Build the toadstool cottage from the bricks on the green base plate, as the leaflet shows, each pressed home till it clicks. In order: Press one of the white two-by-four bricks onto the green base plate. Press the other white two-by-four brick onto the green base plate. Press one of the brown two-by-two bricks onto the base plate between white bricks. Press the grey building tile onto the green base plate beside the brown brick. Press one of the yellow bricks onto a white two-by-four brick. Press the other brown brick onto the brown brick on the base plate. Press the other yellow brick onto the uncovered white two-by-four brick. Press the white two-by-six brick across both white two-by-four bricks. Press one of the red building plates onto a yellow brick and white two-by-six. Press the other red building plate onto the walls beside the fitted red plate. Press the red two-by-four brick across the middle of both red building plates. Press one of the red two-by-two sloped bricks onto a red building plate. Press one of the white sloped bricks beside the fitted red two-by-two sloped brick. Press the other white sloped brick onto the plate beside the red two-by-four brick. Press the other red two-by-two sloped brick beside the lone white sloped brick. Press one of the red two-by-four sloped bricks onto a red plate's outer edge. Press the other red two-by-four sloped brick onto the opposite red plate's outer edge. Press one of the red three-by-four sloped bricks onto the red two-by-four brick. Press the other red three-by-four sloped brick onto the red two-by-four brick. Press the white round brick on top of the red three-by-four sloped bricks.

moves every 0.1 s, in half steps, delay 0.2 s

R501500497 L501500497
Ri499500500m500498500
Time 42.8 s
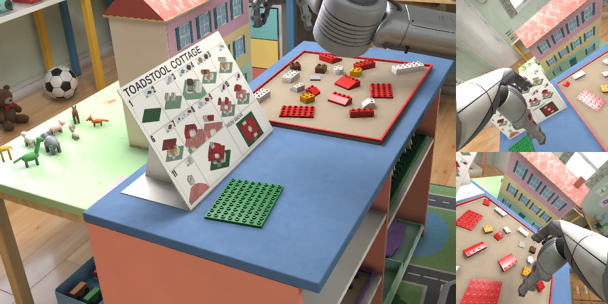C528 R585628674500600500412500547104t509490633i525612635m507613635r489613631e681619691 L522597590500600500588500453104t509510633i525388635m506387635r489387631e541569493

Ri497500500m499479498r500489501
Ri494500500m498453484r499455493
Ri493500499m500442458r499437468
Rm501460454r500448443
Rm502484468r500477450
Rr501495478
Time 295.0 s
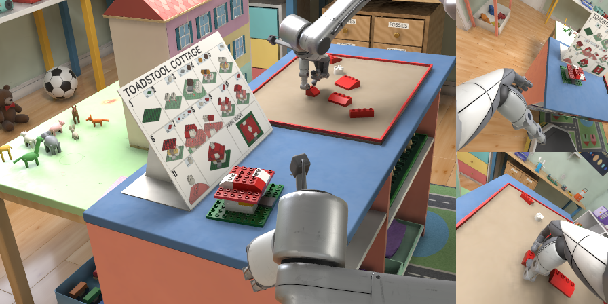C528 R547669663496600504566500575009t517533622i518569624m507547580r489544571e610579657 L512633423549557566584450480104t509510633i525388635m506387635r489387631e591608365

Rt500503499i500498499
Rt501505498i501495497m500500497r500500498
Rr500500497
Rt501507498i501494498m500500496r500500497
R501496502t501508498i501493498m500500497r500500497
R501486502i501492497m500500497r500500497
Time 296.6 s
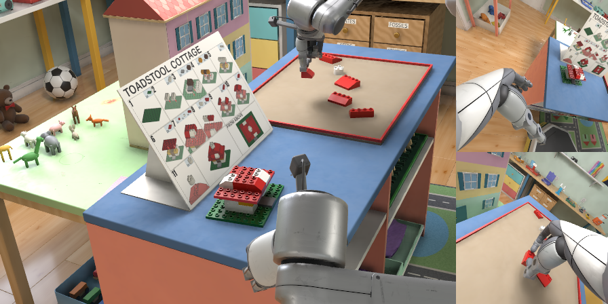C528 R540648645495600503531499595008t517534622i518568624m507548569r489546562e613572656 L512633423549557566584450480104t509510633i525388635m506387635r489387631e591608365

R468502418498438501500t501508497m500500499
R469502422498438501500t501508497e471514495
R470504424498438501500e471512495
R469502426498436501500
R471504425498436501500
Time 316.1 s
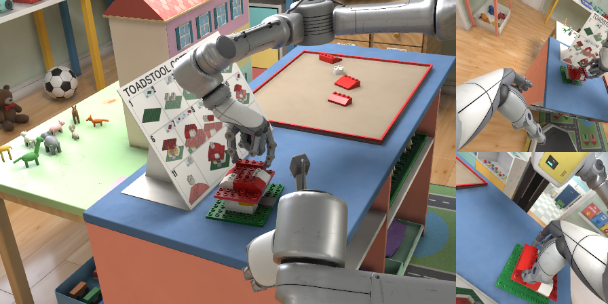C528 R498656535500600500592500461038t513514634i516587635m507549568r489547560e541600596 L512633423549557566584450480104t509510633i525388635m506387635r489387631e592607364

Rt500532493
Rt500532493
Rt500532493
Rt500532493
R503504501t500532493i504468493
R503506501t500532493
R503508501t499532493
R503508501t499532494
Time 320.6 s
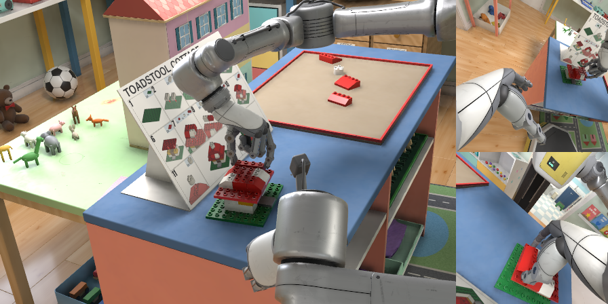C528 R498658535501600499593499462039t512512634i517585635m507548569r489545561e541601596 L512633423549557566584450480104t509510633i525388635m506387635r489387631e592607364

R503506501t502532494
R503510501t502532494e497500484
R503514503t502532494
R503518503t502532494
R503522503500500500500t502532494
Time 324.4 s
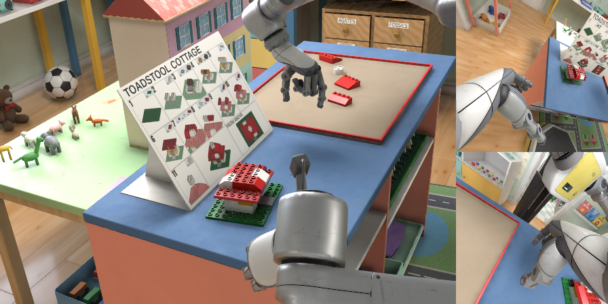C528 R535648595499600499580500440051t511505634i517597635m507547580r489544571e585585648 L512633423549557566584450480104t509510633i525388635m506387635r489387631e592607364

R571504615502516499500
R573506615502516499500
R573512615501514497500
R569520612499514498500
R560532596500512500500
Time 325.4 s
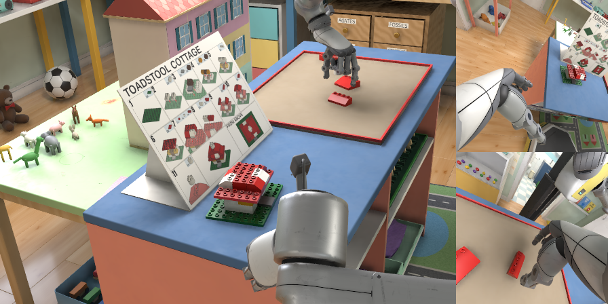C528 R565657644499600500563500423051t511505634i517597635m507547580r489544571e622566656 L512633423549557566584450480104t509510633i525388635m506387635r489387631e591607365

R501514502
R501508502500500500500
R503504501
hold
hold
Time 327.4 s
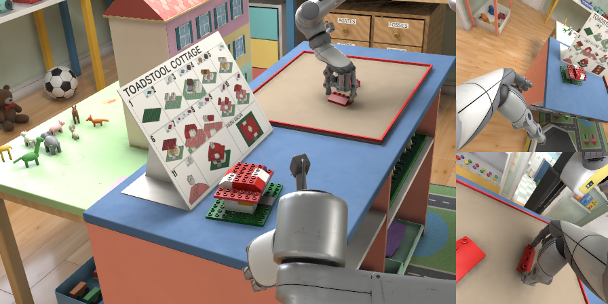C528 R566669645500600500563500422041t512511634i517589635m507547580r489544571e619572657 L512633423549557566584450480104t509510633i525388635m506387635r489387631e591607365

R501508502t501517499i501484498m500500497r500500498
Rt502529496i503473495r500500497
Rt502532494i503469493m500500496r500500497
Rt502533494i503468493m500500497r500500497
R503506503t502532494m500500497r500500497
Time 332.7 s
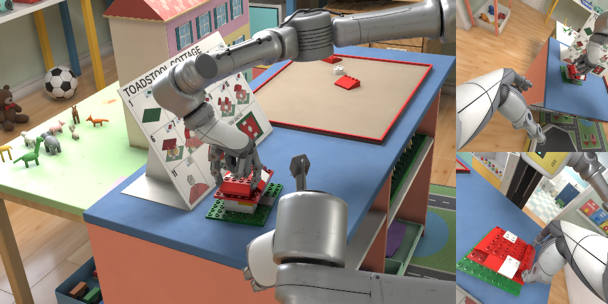C528 R489656513500600501593501462038t512513634i517586635m507548568r489546560e535599569 L512633423549557566584450480104t509510633i525388635m506387635r489387631e592607364

R503502503t500532494
Rt500532493
Rt500532493
R505500503t500532493
Rt500532494
R505502503502500499500t500532494
Rt500532494
R505504503502500499500t500532493
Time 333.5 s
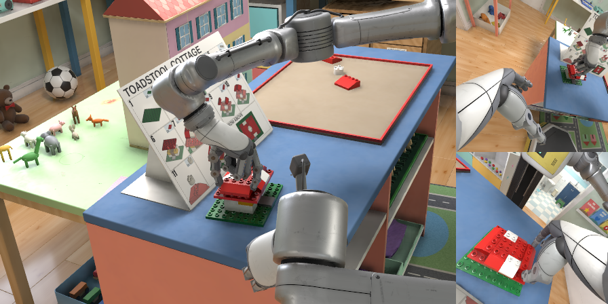C528 R489657513499600501593501462038t512513634i517586635m507548568r489546560e535599569 L512633423549557566584450480104t509510633i525388635m506387635r489387631e592607364

R505506503t500532493
R505508503t500532493
R505512503t500532494
R505516503t500532493
R505520503t500532494
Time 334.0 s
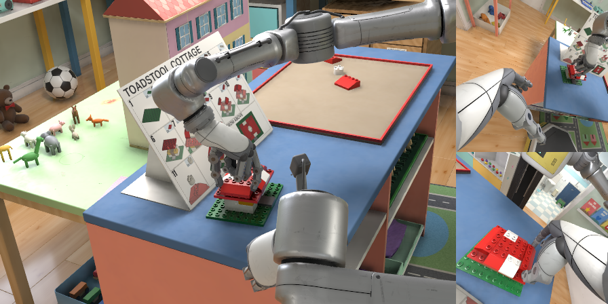C528 R489657513500600503593501462038t512513634i517586635m507548568r489546560e535600568 L512633423549557566584450480104t509510633i525388635m506387635r489387631e592607364

R504524501t500532493
R504528501t500532494
R505528503t502532494
Rt502533494
Rt502533494
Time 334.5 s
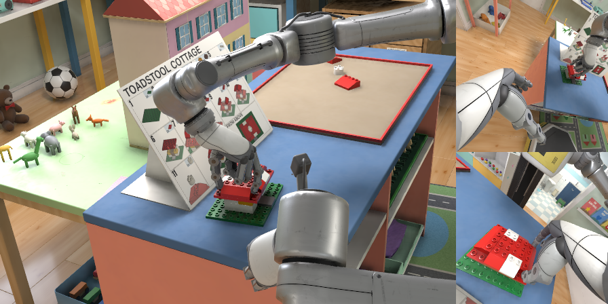C528 R489659513500600503593501462038t512513634i517586635m507548568r489546560e536601567 L512633423549557566584450480104t509510633i525388635m506387635r489387631e592607364

Rt502533494
Rt502533494
R503518503t501517498i501484498
R503510501t500500501i500499500
R503504501t500499500i500501500
R504500501
R505494503t500500499
Rt500499500i500501500
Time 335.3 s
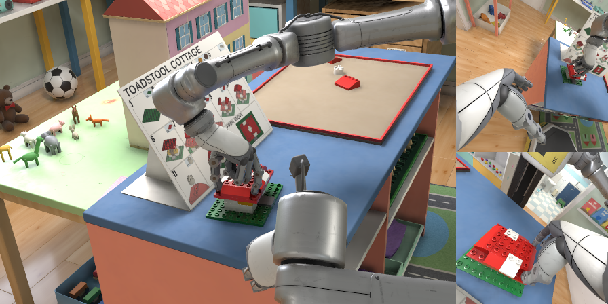C528 R489659513500600503593501462042t512511634i516588635m507548568r489546560e536601567 L511633423549557566584450480104t509510633i525388635m506387635r489387631e592607364

Rt499496500i500505500m500500501r500500501
Rt499493500i500510500m500499506r500498505
Rt499495500i500507500r500499506
Rt500499500m500500507r500499506
Rm500500506r500499506
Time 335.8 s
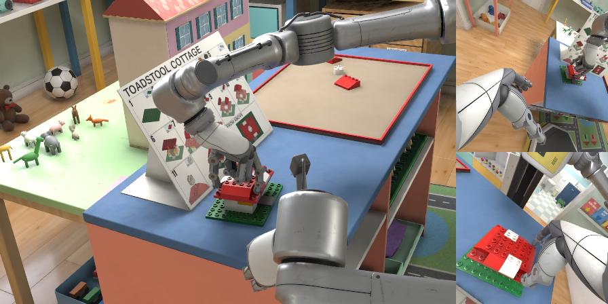C528 R489658513500600503593501462050t511505633i516595635m507547572r489545563e536601567 L512633423549557566584450480104t509510633i525388635m506387635r489387631e592607364

R506500504m500500505
Rm500500503r500499503
R505500503
hold
Rm500500501
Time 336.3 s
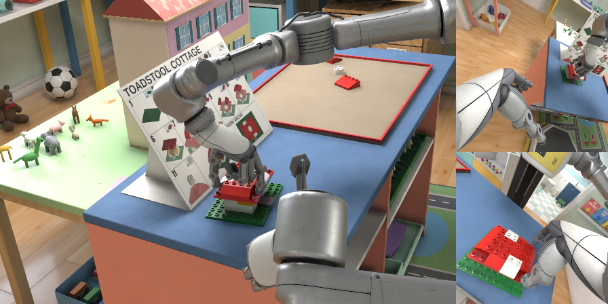C528 R490658513500600503593501462051t511505633i516597635m507547580r489543571e536601568 L512633423549557566584450480104t509510633i525388635m506387635r489387631e592607364

R505496503
R505476503e497482480
R507454508e496470489
R522452533500504500500e501472535
R542462562500510500500
R559480594498530501500
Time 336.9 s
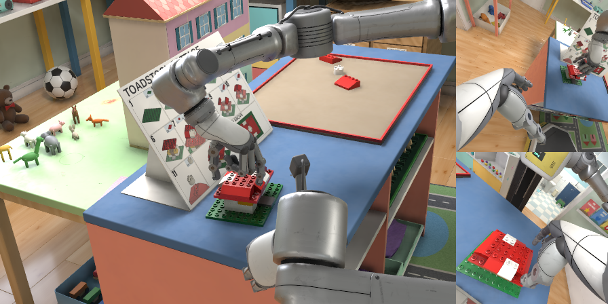C528 R490652514500600503593501462051t511505633i516597635m507547580r489543571e535597569 L512633423549557566584450480104t509510633i525388635m506387635r489387631e592607364

R569490612498552501500
R573498615497564499500
R569500610497566497500e579492653 Le492506507
R562502603497566497500e588482637
R557502601497566499500
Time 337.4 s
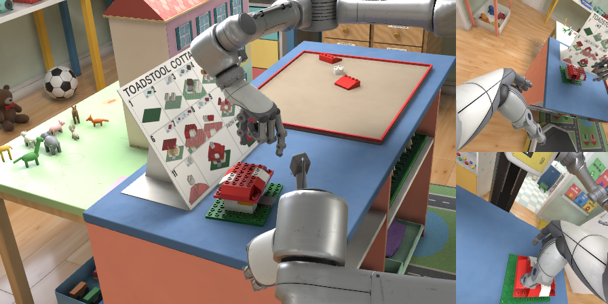C528 R506648538499600503572503431051t511505633i516597635m507547580r489543571e546595608 L512633423549557566584450480104t509510633i525388635m506387635r489387631e592607364

R555504600497566499500
R550502597497566499500
R549502595499566498500
R546502592499566498500
R543502591498564501500
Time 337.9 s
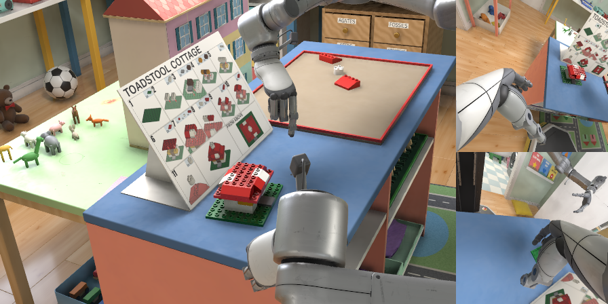C528 R519648563501600501521501402051t511505633i516597635m507547580r489543571e574588641 L512633423549557566584450480104t509510633i525388635m506387635r489387631e592608365

R541502590498564501500
R541502590500564500500
R541502590500564500500
R541502590501564502500
R540502588501564502500
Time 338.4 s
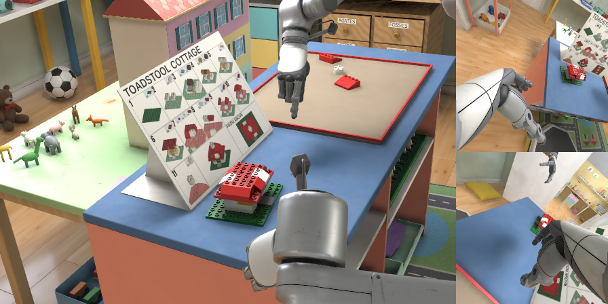C528 R530648586502600500463501407051t511505633i516597635m507547580r489543571e605575655 L512633423549557566584450480104t509510633i525388635m506387635r489387631e591608365

R540504588501564502500
R541504590500566500500
R541502590500566500500e570452483
R540502588501566502500e563460481
R542502587501564502500e559472482
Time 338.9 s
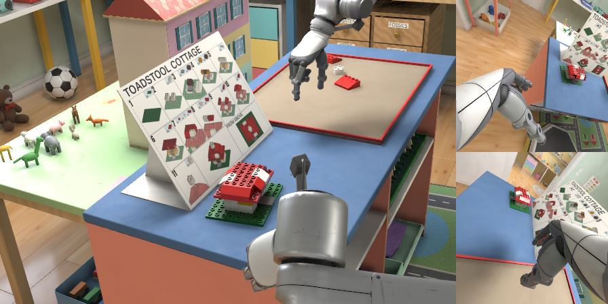C528 R540648609501600500418501443051t511505633i516597635m507547580r489543571e631559654 L512633423549557566584450480104t509510633i525388635m506387635r489387631e591608365

R546502586500564500500e559486486
R545500590501566502500
R545502590501566502500
R548504592500564500500
R550504591500564500500
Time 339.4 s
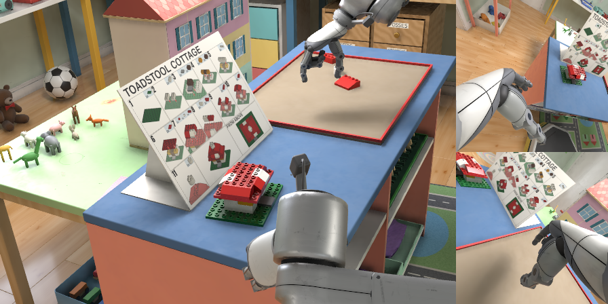C528 R551647631500600500400500499051t511505633i516597635m507547580r489543571e649551649 L512633423549557566584450480104t509510633i525388635m506387635r489387631e591608365

R555504593502566499500
R558506597502566499500
R561512600502566499500
R564520601502564499500e518510498
R559530592502558499500
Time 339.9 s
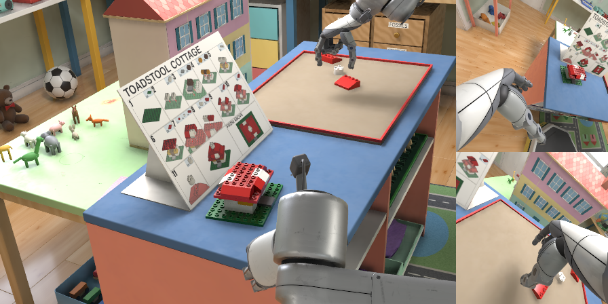C528 R564648655500600499416500554051t511505633i516597635m507547580r489543571e662552646 L512633423549557566584450480104t509510633i525388635m506387635r489387631e591608365

R550538578502550499500
R532544552501536497500
R518546530501526497500
R509538514500514500500
R504526505500506500500
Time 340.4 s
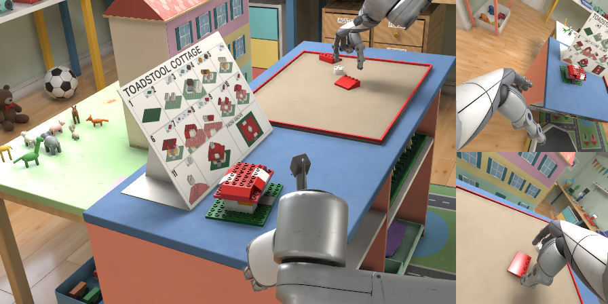C528 R576656674500600500447500585051t511505633i516597635m507547580r489543571e664554646 L512633423549557566584450480104t509510633i525388635m506387635r489387631e591608365

R503514503
R501508502
R501506502
hold
hold
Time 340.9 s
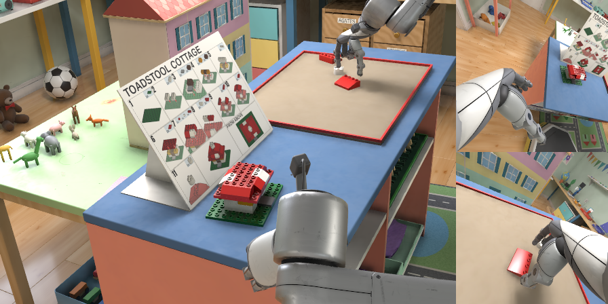C528 R577661675500600500451500587051t511505633i516597635m507547580r489543571e661556648 L512633423549557566584450480104t509510633i525388635m506387635r489387631e591608365

hold
hold
hold
R500504500
R498506501
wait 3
R501520502
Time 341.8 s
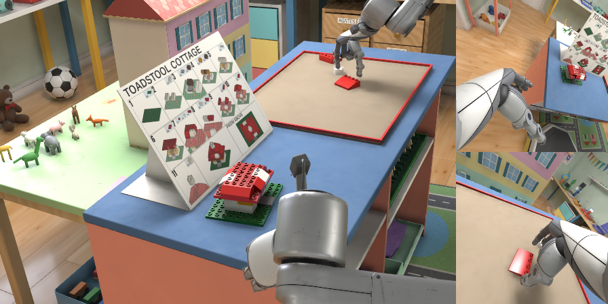C528 R576661675500600500451500587051t511505633i516597635m507547580r489543571e660557649 L512633423549557566584450480104t509510633i525388635m506387635r489387631e591608365

R499536503t501503500i500496500
R499542503t501506500i500493500
R501536502i500493500
R503524501t501505501i500493501
R503516501t501505501i500494501
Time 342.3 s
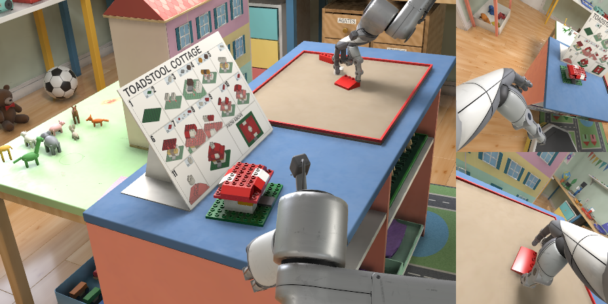C528 R576666675500600500451500587046t512508633i516593635m507547580r489543571e657559650 L512633423549557566584450480104t509510633i525388635m506387635r489387631e591608365

R503510501i500499500
R501508502t500510499i501489499m500500499r500500499e486496503
R501508504t501521497i502477496m500500496r500500497e486494503
Rt502532494i503467493
R503508501t502531494i503469493m500500497r500500497
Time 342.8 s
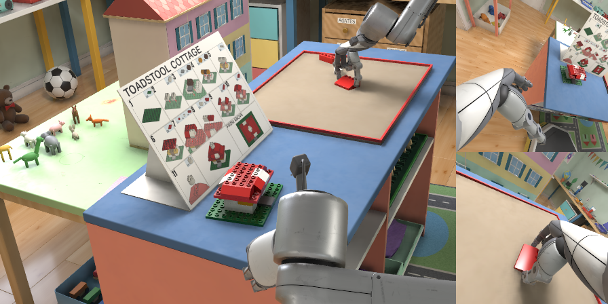C528 R576670675500600500451500587039t512512634i516588635m507547580r489543571e654559651 L512633423549557566584450480104t509510633i525388635m506387635r489387631e591608365

Rt502533494i503468493m500500497r500500497
Rt502532494m500500497r500500497
Rt502532494m500500497r500500497
R503504501t502532494m500500497r500501497
R503488501t502532494m500500497r500501497
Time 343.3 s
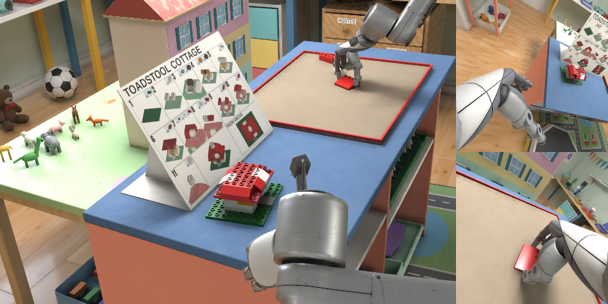C528 R576670675500600500451500587038t512513634i516586635m507547574r489543566e653559652 L512633423549557566584450480104t509510633i525388635m506387635r489387631e591608365

R500468500t502532494m500500497
R492442494501498502500t502533493m500500497r500501498
R481426481501496502500t502533493m500501497
R459424459500492500500t502533493r500501499
R434434436500490500500t502532494r499502499
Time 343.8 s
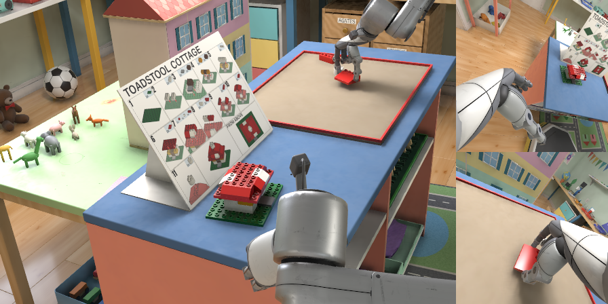C528 R575663674500600500450500587038t512513634i516586635m507547570r489545562e657556650 L512633423549557566584450480104t509510633i525388635m506387635r489387631e591608365

R417456418500488500500t502532494
R413476411500488500500t502532494
R414490407500488500500t502532493
R415498404498486501500t502532493
R417502399498486501500t502532493
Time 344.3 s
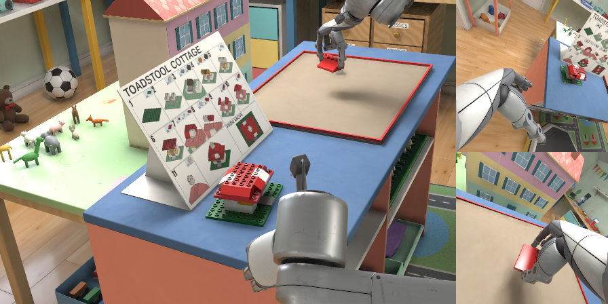C528 R558648657500600501443499582038t512513634i516586635m507548568r488547560e652555651 L512633423549557566584450480104t509510633i525388635m506387635r489387631e591608365

R421502398500486500500t501532494
R426502392500484500500t501532494
R431502390498484501500t501532494
R437502388498484501500t501532493
R441504387498484501500t501532493e374538483
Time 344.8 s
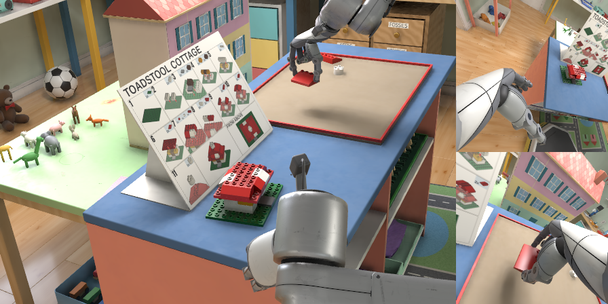C528 R537647630500600501433500574038t512513634i516586635m507548568r488547560e626564656 L512633423549557566584450480104t509510633i525388635m506387635r489387631e591608365

R444502384501484502500t501532494e371536474
R446502383501484502500t501532494e368528460
R451504381498484501500t501532494e375528454
R453502381498484501500t501532493
R455502378498484501500t501532493
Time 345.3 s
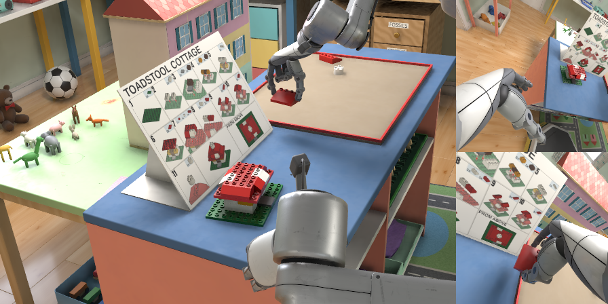C528 R521647599500600501423499564038t512513634i516586635m507548568r488547560e596573652 L512633423549557566584450480104t509510633i525388635m506387635r489387631e591608365

R456500377500486500500t501532493
R456502377500486500500t501532494e386518412
R457502379498484501500t501532494e399512407
R457500379499486503500t500532494
R459500379499486503500t500532493
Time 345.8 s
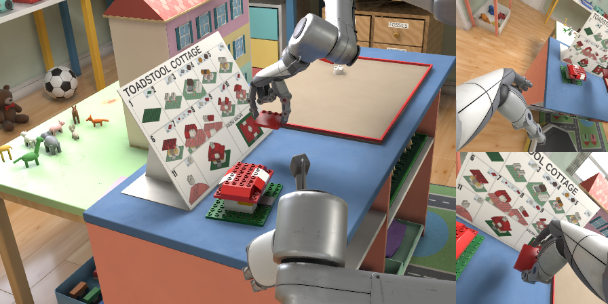C528 R509647567500600501415500553038t512513634i516586635m507548568r488547560e568579635 L512633423549557566584450480104t509510633i525388635m506387635r489387631e591607365

R456500377498486501500t500532493
R458504381498488501500t500532493e429514391
R460504395499490503500t500532494e442510397
R468504412499492503500t500532494e455510405
R476508434498494501500t500532494
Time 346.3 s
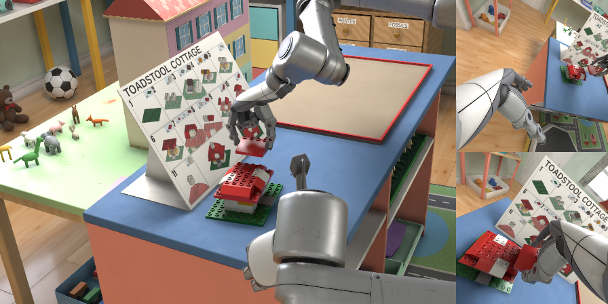C528 R497648535500600500410500543038t512513634i516586635m507548568r488547560e547583610 L512633423549557566584450480104t509510633i525388635m506387635r489387631e591607365

R482508453498496501500t500532493
R490510476t500532493
R497514492499498503500t500532493
R501512502t500532494
Rt500532494
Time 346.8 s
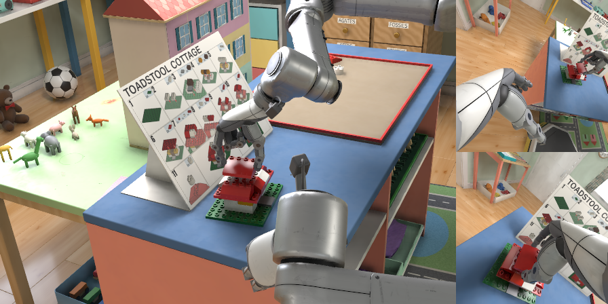C528 R491649518500600500408500538038t512513634i516586635m507548568r488547560e541585596 L512633423549557566584450480104t509510633i525388635m506387635r489387631e592607365

R503502501t500532493
R503502501500500500500t500532493
Rt499532493
Rt499532493
Rt499532493
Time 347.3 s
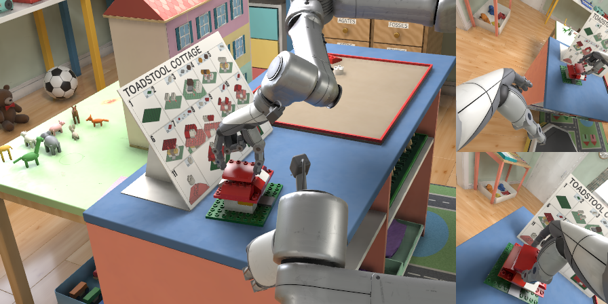C528 R491651518499600500407500538038t512513634i516586635m507548568r488547560e540586595 L512633423549557566584450480104t509510633i525388635m506387635r489387631e592608365

Rt499532493
R503498503t499532493
Rt499532493
Rt499532494
Rt499532494
Rt499532493
Rt499532493
R501502502502500499500t499532493
R500506500t499532493
R499508498501500497500t499532493
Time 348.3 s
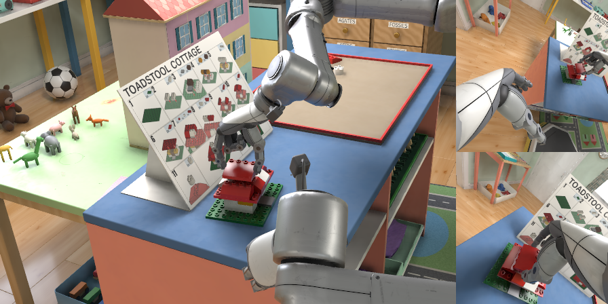C528 R491650518500600500407500538038t512513634i516586635m507548568r488547560e541586596 L512633423549557566584450480104t509510633i525388635m506387635r489387631e592608365

R502510499t499532493
R503506501500500500500t498532493
R503504503t498532493
Rt498532493
R501502504t498532493
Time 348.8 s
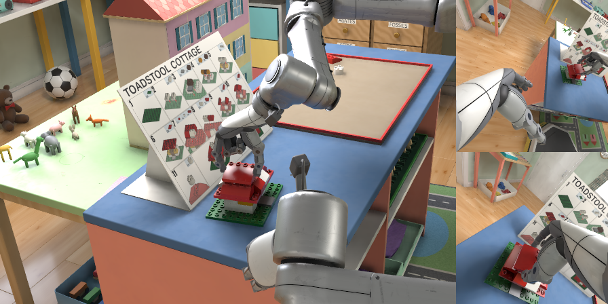C528 R491652518501600501407500538038t512513634i516586635m507548568r488547560e540587594 L512633423549557566584450480104t509510633i525388635m506387635r489387631e592608365

Rt498532493i504467492
Rt498532493
Rt498532493
R503502501t498532493
R503504501t498532493
R501508504t498532493
R501508504t498532493
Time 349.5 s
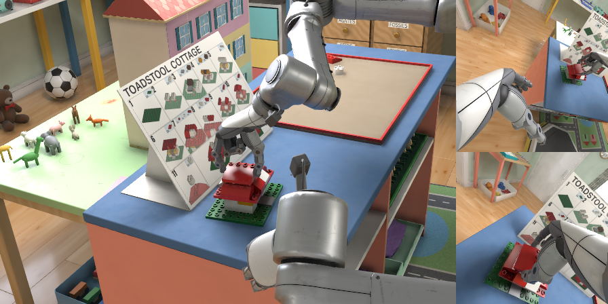C528 R491652518501600501407500538038t512513634i517586635m507548568r488547560e540587594 L512633423549557566584450480104t509510633i525388635m506387635r489387631e592608365

R501508502t498532493
R503510501t498532493
R503514501t498532494
R503516501t498532494
R503518501t498532494i504468493
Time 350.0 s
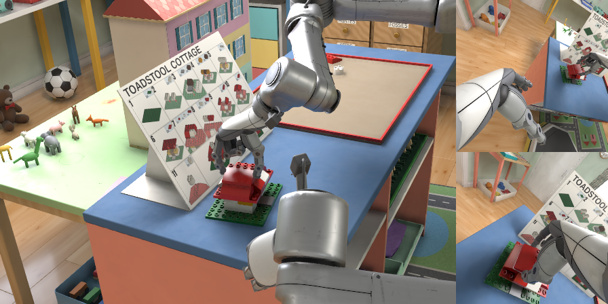C528 R490653518500600501407500538038t512513634i516586635m507548568r488547560e540588594 L512633423549557566584450480104t509510633i525388635m506387635r489387631e592608365

Rt498532494
Rt498532494
Rt498532494
Rt498532494
R503514501t499517498i501484498
R503508501t500501500i500499500
R503504501t500499500i500501500
R503502501
R503498501t500499500
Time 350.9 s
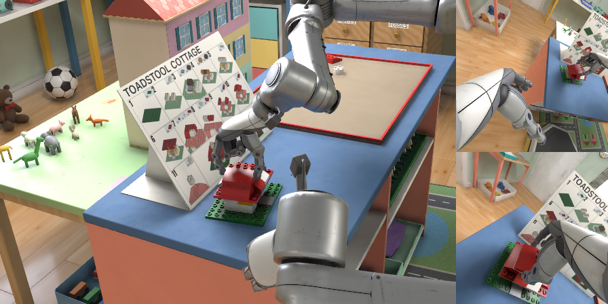C528 R490654518500600501408500538040t512512634i517587635m507548568r488547560e540588594 L512633423549557566584450480104t509510633i525388635m506387635r489387631e591608365

Ri500501500
R503496503t499496500i500505500m500500501
Rt499494500i500509500m500499506r500498505
R503490501t499495500r500499505e496492489
R501478502t500498500i500503500m500500507r501499506e497482484
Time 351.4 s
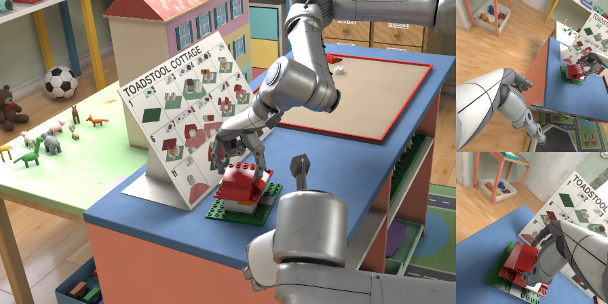C528 R491653518501600501407500538046t512508634i517592635m507548568r488547560e540588594 L512633423549557566584450480104t509510633i525388635m506387635r489387631e592608364

R501478502t501504500i499493500m500500508r501498507 Le493502504
R503490503498500501500t501508500i499489500
R503498503t502511500i500488500r500499504
Rt502511500i500489500
R503502501t502510500i500489500
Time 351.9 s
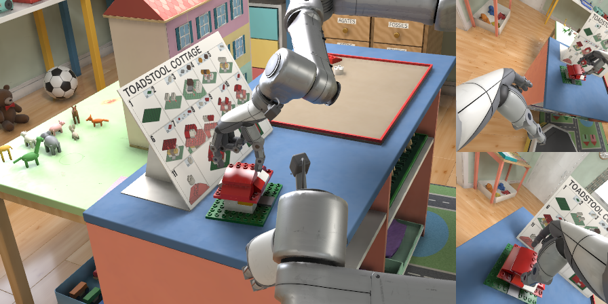C528 R490649518500600500407500538041t512510634i516588635m507547580r489544571e540584595 L512633423549557566584450480104t509510633i525388635m506387635r489387631e592607364

Rt502508500i500489500
Rt501507500i500489500
Rt501507500i500489500
Rt501508500
Rt501509501i500495500
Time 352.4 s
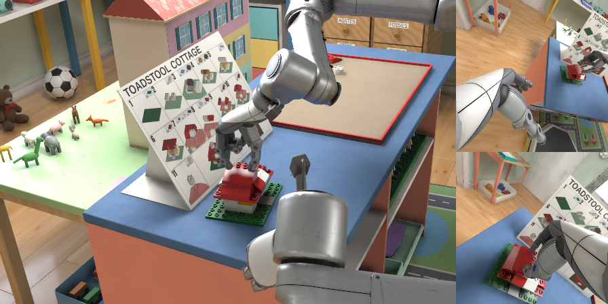C528 R491650518500600500407500538019t514524634i516571636m507547580r489544572e540584595 L512633423549557566584450480104t509510633i525388635m506387635r489387631e592607364

Rt501510501i500496500
Rt500501499i501495499
Rt501511496i502486496m500500497r500500498
Rt501503500i500501500m499500500r500499500
Rt501508499i501496499m500500499r500500499
